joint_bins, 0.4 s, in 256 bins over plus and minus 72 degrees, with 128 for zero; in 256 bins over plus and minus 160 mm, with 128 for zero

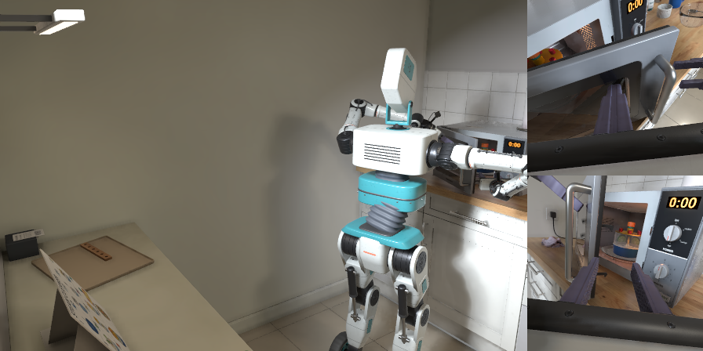R joints 50 96 -93 130 -95 -36 -18, 458 -277 183, 87 48 0, 48 -87 0, 55. L joints 117 24 -110 102 -99 26 38, 546 -100 277, 47 -69 -55, -82 -57 0, 0. Torso joints 388. Base. Camera -1704 -867 778, 70 66 -27, 68 -73 -3

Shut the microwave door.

128 128 128 128 128 128 128 110 111 113 137 109 88 131 159 1 128 128 128 128
